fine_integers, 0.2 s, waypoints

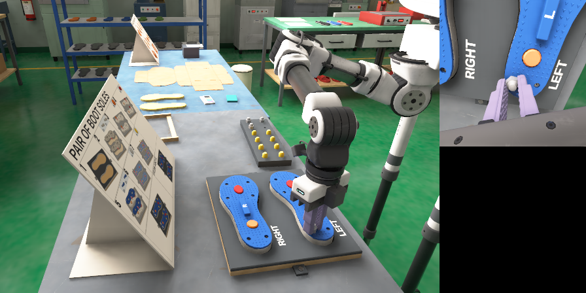R 559 384 51, 0 0 -100, -81 -58 0, 16. Base. Camera 743 902 510, 2 -88 -48, -100 -3 2
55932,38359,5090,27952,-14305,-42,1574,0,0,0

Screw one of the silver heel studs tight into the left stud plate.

56005,38322,5151,26892,-16224,93,2474,-16,25,-2
